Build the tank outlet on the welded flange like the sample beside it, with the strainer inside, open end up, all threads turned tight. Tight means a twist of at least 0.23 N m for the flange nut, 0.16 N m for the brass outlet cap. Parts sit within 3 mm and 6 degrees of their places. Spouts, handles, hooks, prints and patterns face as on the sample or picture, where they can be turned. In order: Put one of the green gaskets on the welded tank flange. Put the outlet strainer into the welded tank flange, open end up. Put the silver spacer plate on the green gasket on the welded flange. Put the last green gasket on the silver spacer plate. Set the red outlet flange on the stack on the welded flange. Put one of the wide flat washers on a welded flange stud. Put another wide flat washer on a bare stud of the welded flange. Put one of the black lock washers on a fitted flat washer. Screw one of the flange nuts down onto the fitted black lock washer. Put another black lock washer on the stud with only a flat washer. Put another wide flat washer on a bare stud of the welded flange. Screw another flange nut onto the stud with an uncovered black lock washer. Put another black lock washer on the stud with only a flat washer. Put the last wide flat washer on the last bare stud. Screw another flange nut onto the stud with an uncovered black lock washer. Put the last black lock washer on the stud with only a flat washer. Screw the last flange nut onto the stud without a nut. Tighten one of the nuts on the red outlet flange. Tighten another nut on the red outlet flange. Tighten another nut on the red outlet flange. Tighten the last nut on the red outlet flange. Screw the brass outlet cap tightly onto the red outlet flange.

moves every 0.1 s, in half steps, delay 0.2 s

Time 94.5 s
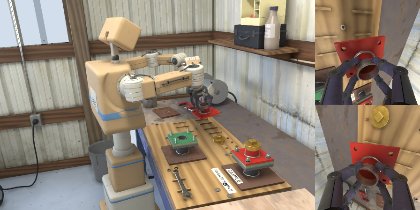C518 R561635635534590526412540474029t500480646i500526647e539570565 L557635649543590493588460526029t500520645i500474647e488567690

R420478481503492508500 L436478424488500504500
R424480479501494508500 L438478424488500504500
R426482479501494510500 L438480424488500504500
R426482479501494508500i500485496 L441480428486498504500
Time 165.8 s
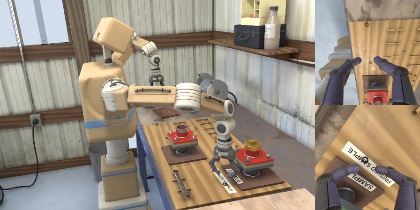C518 R563673509499600501421499562030t500476630i500523631e523573486 L493624667500600500598500521027t500522646i500479647e457539705

hold
hold
hold
hold
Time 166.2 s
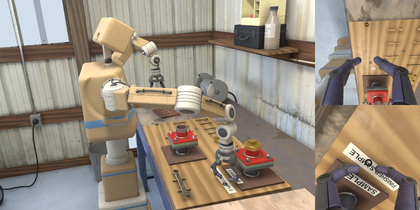C518 R564675509500600500422499562030t500476630i500523631e523575487 L493624668500600500598500521027t500522646i500479647e457539705

hold
R496496501
R496496503
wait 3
R496512499500500498500
R494528499
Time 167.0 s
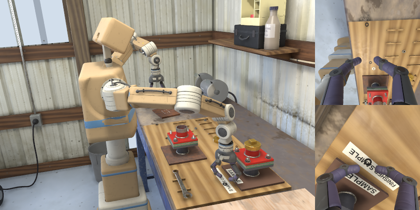C518 R563675509500600500422499562030t500476630i500523631e523574487 L493624668500600500598500521027t500522646i500479647e457539705

R494530501
R496524501
R498512500
hold
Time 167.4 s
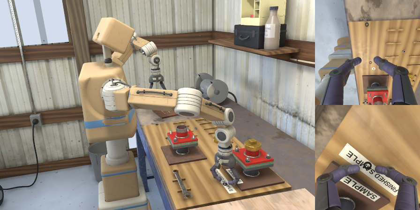C518 R563680509500600500422500562030t500476630i500523631e523578488 L493624668500600500598500521027t500522646i500479647e457539705

hold
Rt500506500i500495500
hold
hold
Rt500503500i500495500
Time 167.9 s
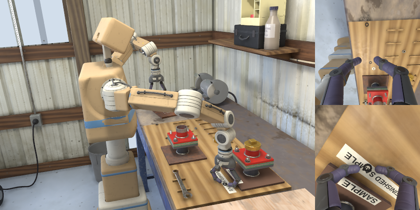C518 R563681509500600500422500562026t500479630i500521630e523579488 L493624668500600500598500521027t500522646i500479647e457539705

R496498501i500495500
Rt500502500i500495500
Rt500503500i500495500
R498498498t500503500i500495500
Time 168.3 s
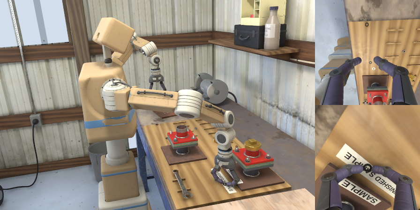C518 R563682509500600500422500562015t500483630i500515630e523579488 L493624668500600500598500521027t500522646i500479647e457539705

R498500498t500500499i500499499
Rt500501498i500496497
R498500498t500502498i500495497
Rt500503499i500495498
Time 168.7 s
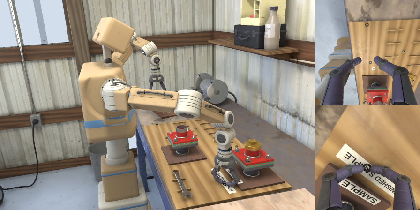C518 R563682509500600500422500562013t500483630i500514630e523579488 L493624668500600500598500521027t500522646i500479647e457539705

Rt500504499i500494498
Ri500493497
Rt500505498i500492497
R498496500
hold
R498494500
R496490499
R496484501
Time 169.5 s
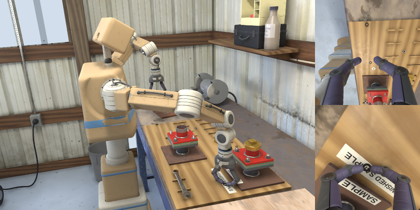C518 R563681509500600500422500562013t500484630i500513631e523579488 L493624668500600500598500521027t500522646i500479647e457539705

R494472511500492500500
R487460524498480500500
R475452552498460500500
R466448582500442500500
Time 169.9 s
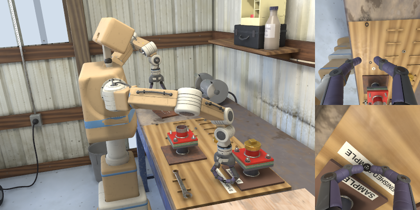C518 R562676512501600500417501556013t500483630i500513631e523575487 L493624667500600500598500521027t500522646i500479647e457539705

R460444597500430500500
R458442601500426502500
R458442601500426502500
R458442599500428502500e506456570
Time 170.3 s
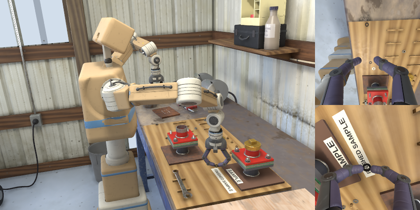C518 R555665531501600500401501512013t500483630i500513631e525566494 L493624668500600500598500521027t500522646i500479647e457539705

R458444597500428502500e501452575
R460446597500428500500
R460446597500430500500
R461446593500432502500
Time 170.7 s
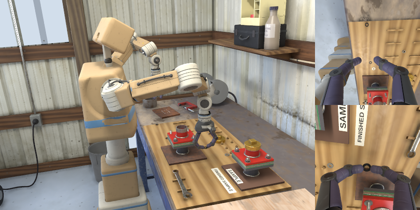C518 R546653552501600500409501458013t500484630i500513631e525556509 L493625668500600500598500521027t500522646i500479647e457539705

R465454580500442502500
R471462567502452500500
R479474548502464500500
R486486526500478502500
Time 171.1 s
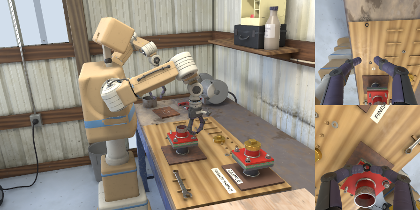C518 R539643571501600500436500423013t500484630i500513631e522549524 L493625668500600500598500521027t500522646i500479647e457539705

R494494511500488500500
R498498500502496500500
R497498496
hold
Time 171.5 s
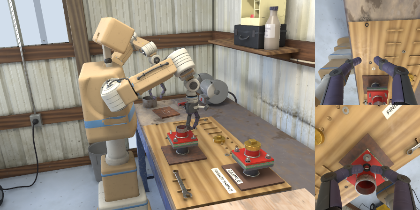C518 R538642575501600500445500416013t500484630i500513631e521548527 L493625668500600500598500521027t500522646i500479647e457539705

R497498496
R499506496
R499516496
R499524496
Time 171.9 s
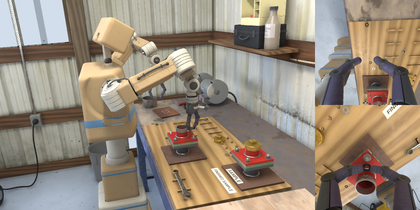C518 R537643575500600500445500416013t500484630i500513631e521549527 L493624668500600500598500521027t500522646i500479647e457539705

R499528496
R497526496
R497522496
R497516496
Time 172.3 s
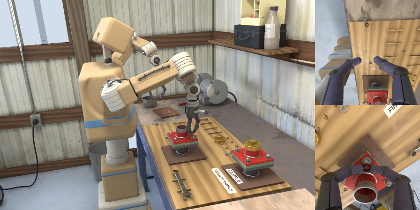C518 R538649574500600500445500416013t500484630i500513631e522552528 L493624668500600500598500521027t500522646i500479647e457539705

R498512498
R498512498
R497512496
R497510496
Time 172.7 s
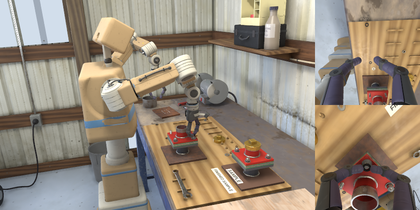C518 R538652574500600500445500417013t500484630i500513631e523555528 L493624668500600500598500521027t500522646i500479647e457539705

R498506498
R498502498
hold
hold
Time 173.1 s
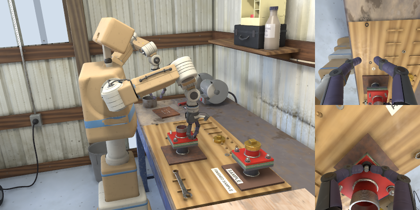C518 R538654574500600500445500417013t500483630i500513631e523556528 L493624668500600500598500521027t500522646i500479647e457539705

hold
hold
R499498496
R499498494
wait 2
R497498496t500504498i500494497
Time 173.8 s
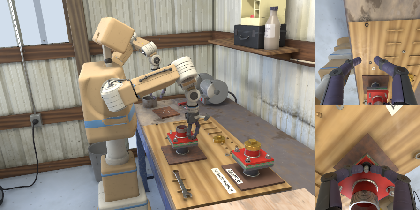C518 R538654574500600500445501416013t500483630i500513631e523556528 L493625668500600500598500521027t500522646i500479647e457539705

Rt500502499i500498499
Rt500499500i500501500
Rt500497500i500504500
Rt500494500i500506500
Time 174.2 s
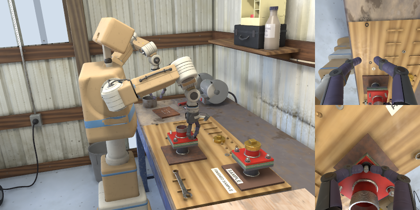C518 R538654574500600500445500417012t500483630i500512630e523556528 L493624668500600500598500521027t500522646i500479647e457539705

Ri500508500
hold
hold
hold
